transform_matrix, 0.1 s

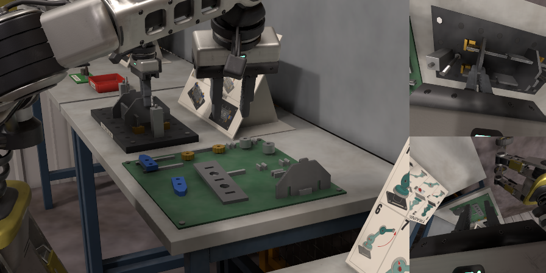R 399 -278 1128, -4 40 -92, -100 -8 1, 30. L 266 573 915, 0 0 -100, -30 96 0, 6. Base. Camera 294 -1198 1395, 7 95 -32, 100 -8 -4
right matrix: 0.069 -0.997 -0.039 0.399 -0.913 -0.079 0.400 -0.278 -0.402 0.008 -0.916 1.128; gripper: 0.030
left matrix: -0.955 -0.295 0.002 0.266 -0.295 0.955 -0.003 0.573 -0.001 -0.004 -1.000 0.915; gripper: 0.006
base: 0.000 0.000 0.000

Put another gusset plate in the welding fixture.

right matrix: 0.069 -0.997 -0.039 0.399 -0.913 -0.079 0.401 -0.278 -0.402 0.008 -0.915 1.128
left matrix: -0.955 -0.296 0.003 0.266 -0.296 0.955 -0.004 0.573 -0.002 -0.004 -1.000 0.911; gripper: 0.000
